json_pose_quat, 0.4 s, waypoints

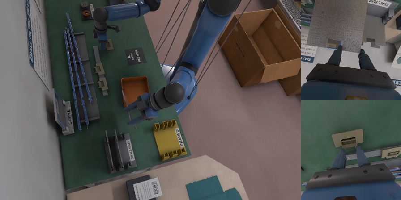R 466 -129 46, 4 0 -100, 8 100 1, 35. L 485 418 257, 72 -8 -69, 9 100 -2, 52. Base. Camera 600 696 1082, -24 -35 -90, -93 35 12
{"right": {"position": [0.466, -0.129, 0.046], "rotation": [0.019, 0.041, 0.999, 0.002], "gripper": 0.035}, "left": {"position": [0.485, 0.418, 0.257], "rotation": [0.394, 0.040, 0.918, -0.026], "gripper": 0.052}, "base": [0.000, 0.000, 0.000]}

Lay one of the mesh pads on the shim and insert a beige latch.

{"right": {"rotation": [0.018, 0.041, 0.999, 0.002], "gripper": 0.028}, "left": {"position": [0.437, 0.265, 0.236], "rotation": [0.274, 0.039, 0.960, -0.032], "gripper": 0.047}}
